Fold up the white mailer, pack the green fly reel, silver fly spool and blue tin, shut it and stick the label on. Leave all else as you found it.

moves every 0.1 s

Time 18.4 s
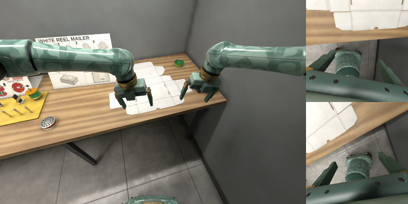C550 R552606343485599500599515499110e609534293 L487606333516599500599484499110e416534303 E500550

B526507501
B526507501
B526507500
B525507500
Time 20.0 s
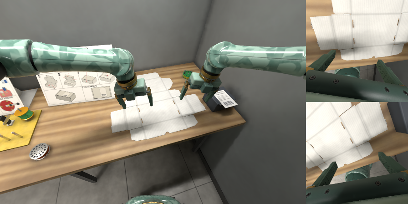C550 R552606343485599500599515499110e609534293 L487607333516599500599484499110e416534303 E500550

B511503500
B509502500
B508502500
B506502500
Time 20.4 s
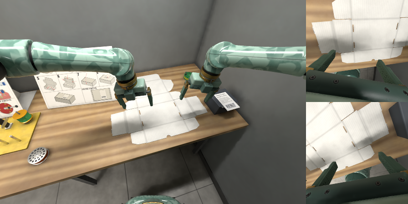C550 R552606343485599500599515499110e609534294 L487607333516599500599484499110e416533303 E500550

B505501501
hold
hold
hold
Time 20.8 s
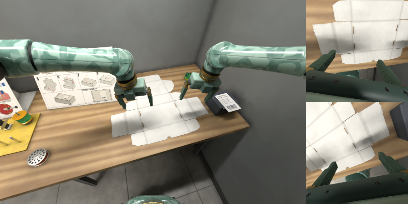C550 R552606343485599500599515499110e609534293 L487607333516599500599484499110e416533303 E500550

hold
hold
hold
R499520499500500500460 L498520499500500500460
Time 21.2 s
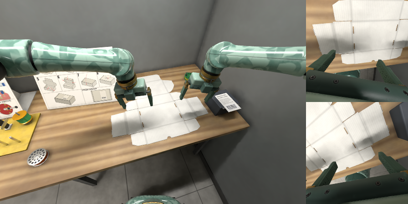C550 R552607343485599500599515499110e609535293 L487607333516599500599484499110e416534303 E500550

R497540499500500500460 L496540499500500500460
R496550499500500500460 L494552499500500500460
R496549501500500500470 L494551500500500500468
R496548499 L495549498
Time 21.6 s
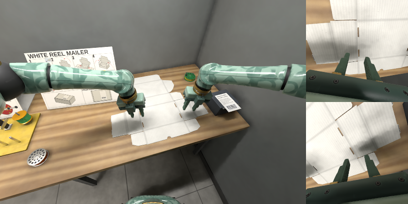C550 R550628343485599499599515499040e606545295 L485628333515599499599485500040e417545303 E500550

R497546499 L495546498
R498536499 L497536499
R499525499 L498525500501500500500
R500512499 L499512500
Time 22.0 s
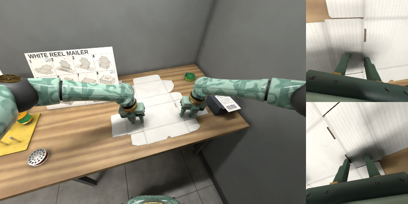C550 R550640343485599500599515500040e602554296 L484641333515599500599485499040e418555302 E500550

hold
L500506499
hold
R499505498 L499506499
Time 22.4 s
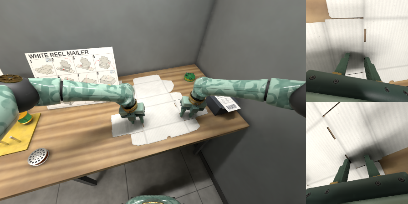C550 R550641344485599500599515500040e602555297 L484641333515599501599485499040e419555303 E500550

R493505490 L492506500
R486505480e503498499 L484505501
R481505472e502498499 L478506503
R479505470e501500499 L477506503
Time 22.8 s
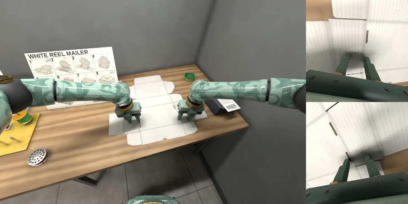C550 R545640337486599501599514500041e602553297 L479641334515599500599485499038e415555302 E500550

R479505471e500501500 L477507504
R479505472e498502501 L478507503
R478505472e497503501 L478506503
R478505473e496504501 L479506503
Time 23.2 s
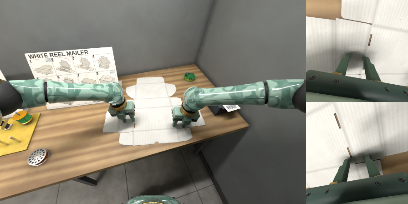C550 R538640328486599501599514500041e601552298 L472641335516599500599484499038e410555299 E500550

R484505481e497504501 L485507502
Re499503500
hold
R498504497499501502500
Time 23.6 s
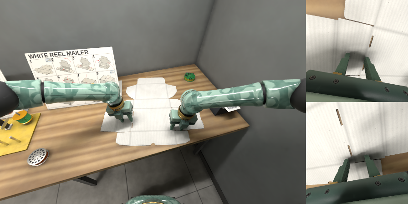C550 R534641324486599501599514500041e599552298 L469641335516599500599484499039e408555298 E500550

hold
hold
R494504493 L493506500
R490504489 L490506500
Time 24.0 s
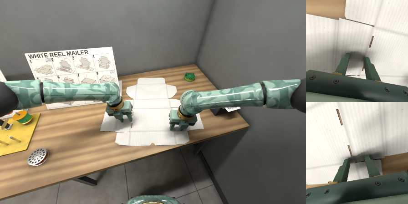C550 R533640323486599501599514500041e599552298 L468641336515599500599485499039e408555298 E500550

R491504490 L491506499
R495503494 L494505499
R498496498 L496497499
R500488497 L496489496
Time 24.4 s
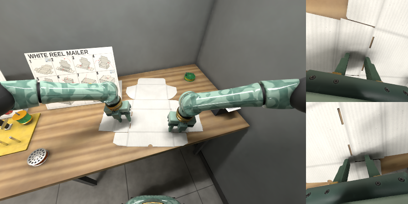C550 R532639321485599501599515499040e599552298 L467640335515599500599485499040e406554297 E500550

R511484493499500499500 L491486479500500501500
R523486486500500497500 L486486459500500503500
R530489483500500496500 L482489448500500505500e474484485
R529491484500500496500 L483490451500500505500
